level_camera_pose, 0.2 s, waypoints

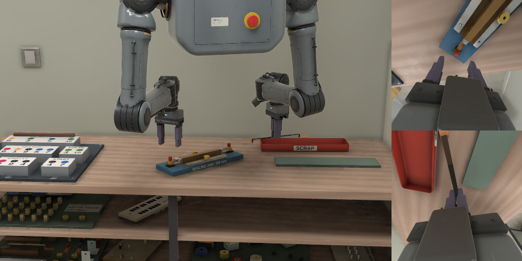R 309 617 2164, -1 100 0, 37 0 -93, 8. L -99 598 2005, 0 100 0, 89 0 -45, 60. Base. Camera 713, 0 27 96, 100 1 0
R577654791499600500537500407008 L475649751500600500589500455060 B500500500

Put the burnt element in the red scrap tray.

R596654807500600500514500401000 L475649751500600500589500454060
